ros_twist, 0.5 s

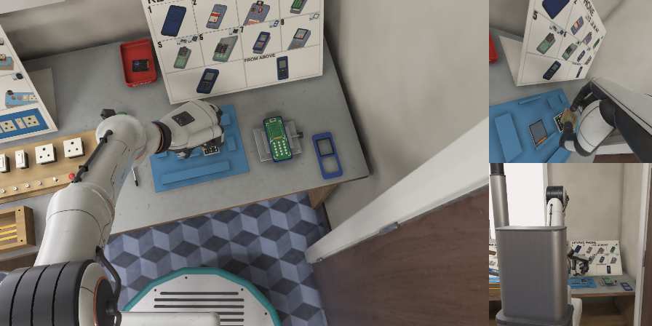R 590 -64 61, -6 -17 -98, 71 -70 8, 16, tips 24 40 155, 25 90 157, 9 64 89, -14 60 80, -31 59 73. Camera 230 -174 1054, 29 1 -96, 0 -100 -1

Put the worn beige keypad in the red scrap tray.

twist: {linear: {x: 0.023, y: 0.217, z: 0.000}, angular: {x: -0.17, y: 0.15, z: 0.70}}
gripper: {position: 0.001}
thumb: {thumb_x: 0.000, thumb_y: 0.000, thumb_z: 0.000}
index: {index_x: 0.000, index_y: 0.000, index_z: 0.000}
middle: {middle_x: 0.000, middle_y: 0.000, middle_z: 0.000}
ring: {ring_x: 0.000, ring_y: 0.000, ring_z: 0.000}
little: {little_x: 0.000, little_y: 0.000, little_z: 0.000}
